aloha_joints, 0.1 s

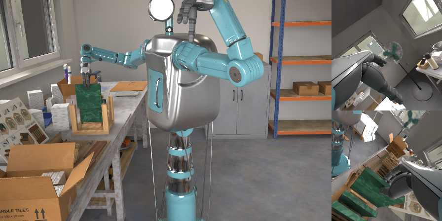R joints 11 70 13 82 104 -98 -71, 366 -508 295, 0 0 -100, 38 92 0, 9, tips 15 35 124, 23 59 126, 7 59 125. L joints -46 77 128 127 65 -115 38, 216 563 631, 40 32 -86, -57 -64 -51, 96, tips 15 12 123, 21 -106 124, 4 -106 125. Torso joints 408. Base. Camera 630 1431 666, -35 -90 -27, -93 37 -3
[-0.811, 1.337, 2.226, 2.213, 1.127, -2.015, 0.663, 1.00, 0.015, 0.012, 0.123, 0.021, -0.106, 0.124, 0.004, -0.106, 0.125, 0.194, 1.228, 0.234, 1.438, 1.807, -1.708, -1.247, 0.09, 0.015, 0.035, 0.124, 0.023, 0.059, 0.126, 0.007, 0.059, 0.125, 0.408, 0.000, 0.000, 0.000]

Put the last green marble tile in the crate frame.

[-0.811, 1.333, 2.225, 2.212, 1.127, -2.011, 0.661, 1.00, 0.015, 0.012, 0.123, 0.021, -0.106, 0.124, 0.004, -0.106, 0.125, 0.127, 1.164, 0.237, 1.413, 1.745, -1.657, -1.324, 0.00, 0.018, 0.064, 0.110, 0.021, 0.044, 0.120, 0.005, 0.045, 0.118, 0.408, 0.000, 0.000, 0.000]
